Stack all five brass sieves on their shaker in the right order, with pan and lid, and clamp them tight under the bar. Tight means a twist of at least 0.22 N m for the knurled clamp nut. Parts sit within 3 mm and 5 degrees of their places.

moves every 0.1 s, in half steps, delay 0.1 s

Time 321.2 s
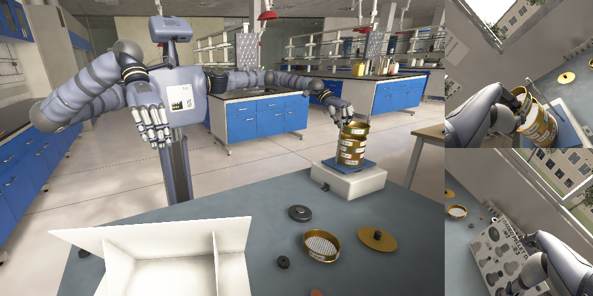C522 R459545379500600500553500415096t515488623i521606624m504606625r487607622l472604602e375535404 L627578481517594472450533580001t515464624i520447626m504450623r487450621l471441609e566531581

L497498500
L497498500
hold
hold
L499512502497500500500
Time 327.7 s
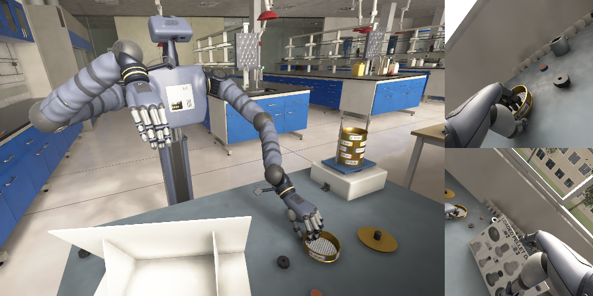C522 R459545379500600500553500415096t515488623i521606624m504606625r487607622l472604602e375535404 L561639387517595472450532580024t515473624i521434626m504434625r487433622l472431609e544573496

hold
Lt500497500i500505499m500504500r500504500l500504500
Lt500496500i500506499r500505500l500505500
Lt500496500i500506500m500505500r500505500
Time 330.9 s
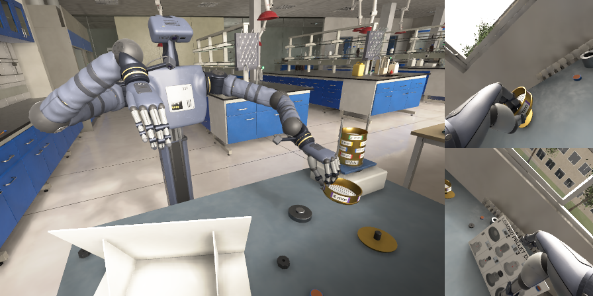C522 R459545379500600500553500415096t515488623i521606624m504606625r487607622l472604602e375535404 L583597408517594472451533581000t516462623i520446625m504450624r487450622l472444609e569551522

L563432563e525454568
L562434565t498487495l499500500e519458569
L562436567e515464565
L561434569e511462567
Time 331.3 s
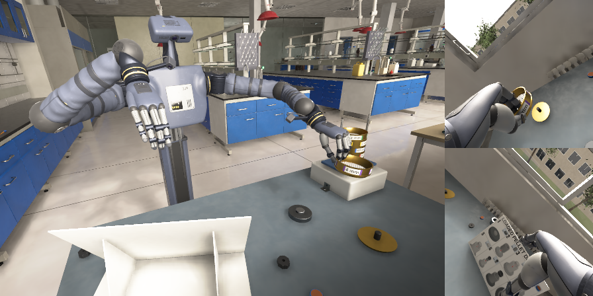C522 R459545379500600500553500415096t515488623i521606624m504606625r487607622l472604602e375535404 L597583422517594472451533581000t516462623i520446625m504450624r488450622l472445609e574542536

L560436571
L559438572
L556438576
L552438578
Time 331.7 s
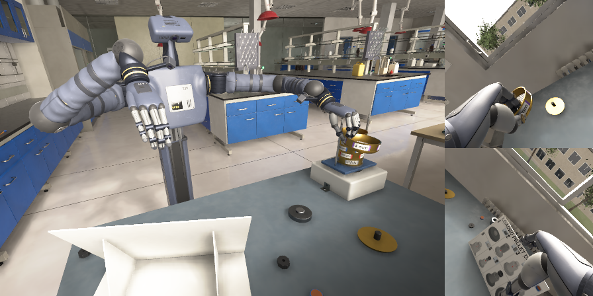C522 R459545379500600500553500415096t515488623i521606624m504606625r487607622l472604602e375535404 L610569437517594472451533581000t516462623i520446625m504450624r488450622l472445609e574535550

L550440581
L546442583
L543444588
L537448589
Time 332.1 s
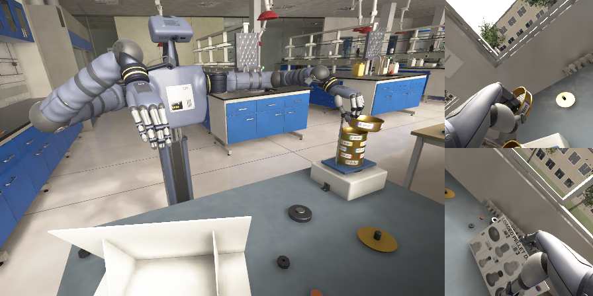C522 R459545379500600500553500415096t515488623i521606624m504606625r487607622l472604602e375535404 L620557455517594472451533581000t516462623i520446625m504450624r488450622l472445609e573532563

L533458591
L526472580
L519488569497498500500t497487496m500502499
L513510557
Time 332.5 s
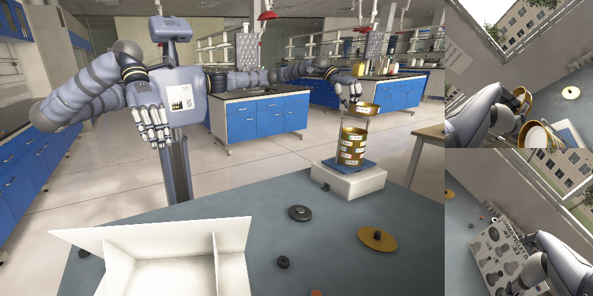C522 R459545380500600500553500415096t515488623i521606624m504606625r487607622l472604602e375535404 L626551472517594471451533580000t516462623i520446625m504450624r488450622l472445609e569530574

L510530547
L507552535
L505564524
L503568512
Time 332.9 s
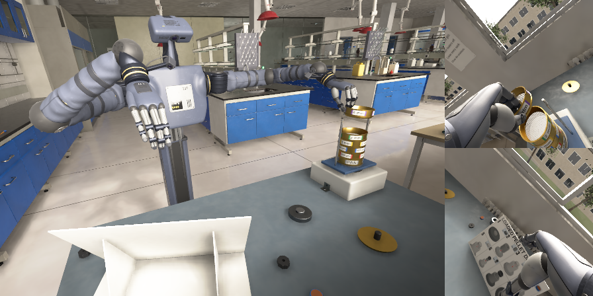C522 R459545380500600500553500415096t515488623i521606624m504606625r487607622l472604602e375535404 L628561480517594471450534580000t516462624i520446625m504450624r488450622l472445609e566530581

L501560506
L499536502
L499512502
L497500500501500498500
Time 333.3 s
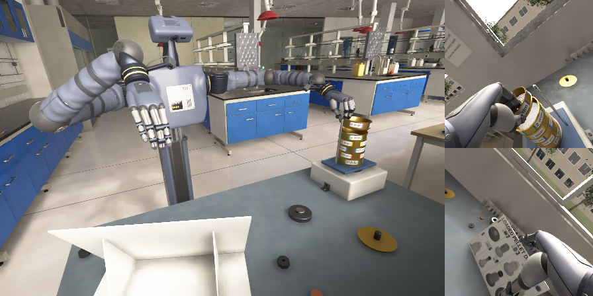C522 R459545379500600500553500415096t515488623i521606624m504606625r487607622l472604602e375535404 L628570481517594471450533580000t516462624i520446625m504450624r488450622l472445609e565530582

L499498502
hold
hold
hold
hold
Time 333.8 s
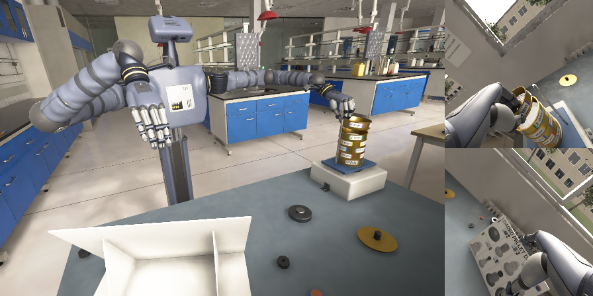C522 R459545379500600500553500415096t515488623i521606624m504606625r487607622l472604602e375535404 L628570481517594472450533580000t516462624i520446625m504450624r488450622l472445609e565530582

L498496499
hold
hold
Lt496487495i501509497m501503498
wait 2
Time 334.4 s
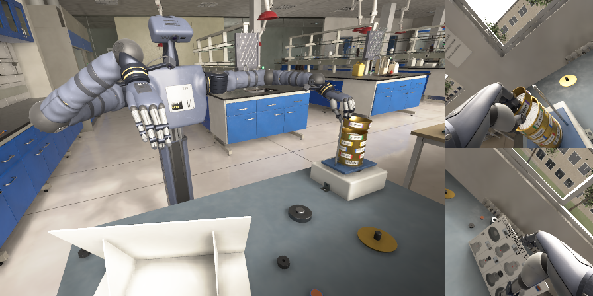C522 R459545379500600500553500415096t515488623i521606624m504606625r487607622l472604602e375535404 L628570481517594472450533580000t516462624i521446625m504451624r488450622l472445609e565530582

L493516503500500490500
L488534503502500484500i499507498m500502499
L489536502501500488500
L496524499
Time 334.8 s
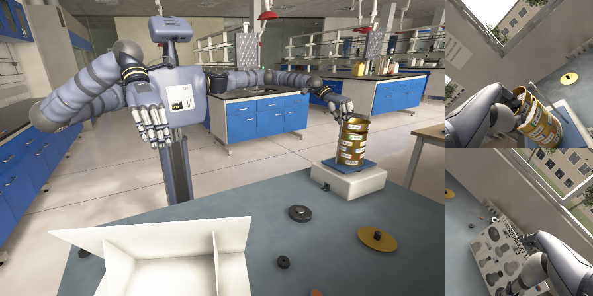C522 R459545380500600500553500415096t515488623i521606624m504606625r487607622l472604602e375535404 L626574481524593473453536581000t515463624i522446626m505451623r488450622l473444609e565530583

L500512500t497486495i499508497
hold
L499502502501500498500
hold
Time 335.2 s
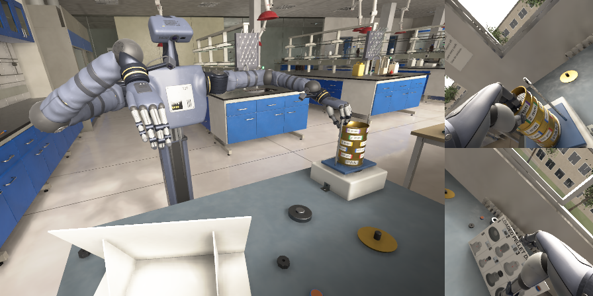C522 R459545380500600500553500415096t515488623i521606624m504606625r487607622l472604602e375535404 L626576481525593472453536580000t515463624i521446626m504451623r488450622l472444609e565530583

hold
R493496473500508500500 L500502500t497490496i500506497r500502499
R482492443500516500500 Lt499497499i500502499m500501500r500501500
R476488421500522500500 Lt500501500i500499500m500499500r500499500l500499500
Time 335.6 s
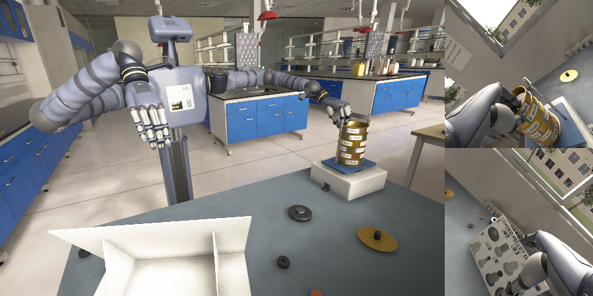C522 R458545376500600500550500413096t515488623i521606624m504606625r487607622l472604602e375534404 L626576481525593473453536581000t516463624i521446625m504451624r487450622l472444609e565530583

R473488411500526500500 Lt500502500i500498500m500498500r500498500l500498500
R471486407500526500500 Lt499503500i500497500m500496500r500496500l500496500
R471486407498526499500 Lt499504500i500496500m500495500r500495500l500495500
R471486407497528500500 Lt499511500i500488500m500487501r500487500l500492500
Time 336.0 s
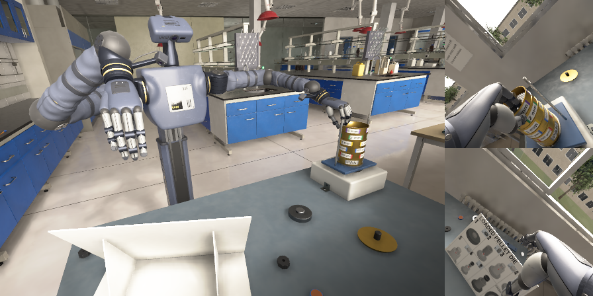C522 R452542357500600501533501406096t515488623i521606624m504606625r487607622l472604602e377531403 L626577481525593473453536581005t516466624i521443626m504448624r487447622l473442609e565530583

R471486407497528500500 Lt500508500i500491500m500488501l500492500
R471486407499528502500 Lt500504500m500490501r500491499l500492500
R473488411499526502500 Lr500496500
R480490426498520499500 Lr500498500l500498500
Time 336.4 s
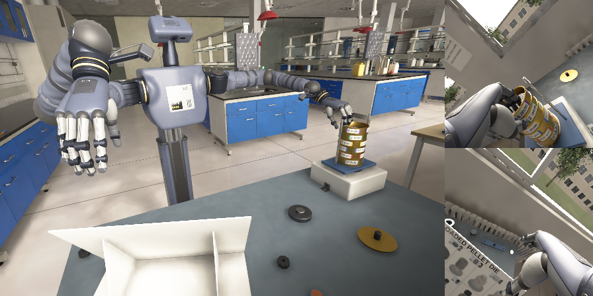C522 R446539337499600501513501401096t515488623i521606624m504606625r487607622l472604602e385527402 L626577481525593473453536581024t515474624i521434626m504435625r487435622l473432609e565530583

R484492447498516499500
R490494470497510500500
R495498489
hold
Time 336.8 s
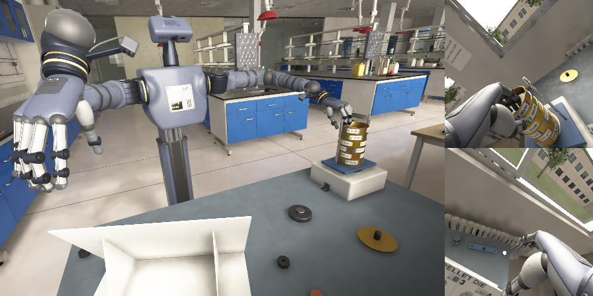C522 R443538327500600501503501400096t515488623i521606624m504606625r487607622l472604602e389524402 L626577481525593473453536581024t515473624i521434626m504434625r487433622l473431609e565530583

hold
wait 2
Rr500499500
Ri501500500m501500500r500480501l501492504
Ri502500500m502500500r501448487l503463506
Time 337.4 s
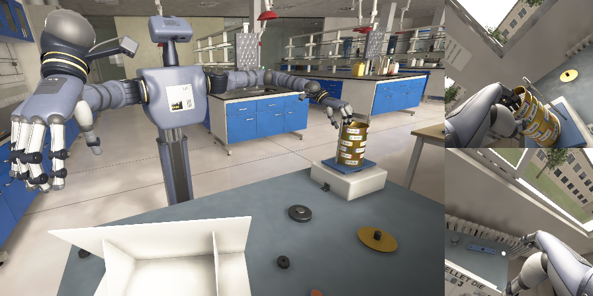C522 R443538327500600500503500400096t515488623i521606624m504606625r487606622l472604602e389524402 L626577481525593473453536581024t515473624i521434626m504434625r487433622l473431609e565530583

Rr502437457l507439486
Ri502500500r502457447l506445457
Rr502485460l504473453
Rr501498486l501496471
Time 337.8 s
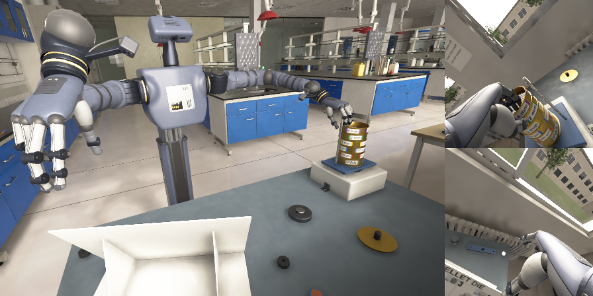C522 R443538327500600500503500400096t515488623i523605624m506606625r489540576l479538578e389524402 L626577481525593473453536581024t515473624i521434626m504434625r487433622l473431609e565530583

Rr500500498l500501493
Rr500500497l501500497 L500496500
L500472500
Rr500500498 L497446500
